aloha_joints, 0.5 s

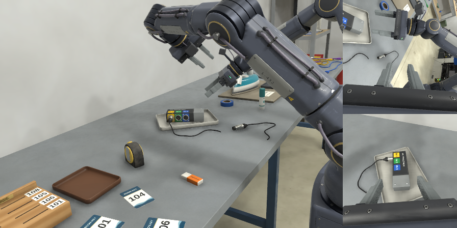R joints -10 43 -13 80 52 27 96, 687 -103 927, 60 49 -63, 64 -77 0, 74. L joints -1 44 15 49 21 89 -25, 575 43 1082, -13 -77 -62, -56 -46 69, 32. Torso joints 433. Camera -72 819 1229, 70 -65 -31, -70 -72 -7
[-0.016, 0.773, 0.259, 0.857, 0.373, 1.554, -0.444, 0.29, -0.176, 0.745, -0.222, 1.402, 0.908, 0.466, 1.672, 0.67, 0.433]

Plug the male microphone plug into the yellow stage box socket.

[-0.016, 0.773, 0.259, 0.858, 0.373, 1.553, -0.444, 0.29, -0.187, 0.728, -0.238, 1.405, 0.895, 0.481, 1.691, 0.67, 0.433]
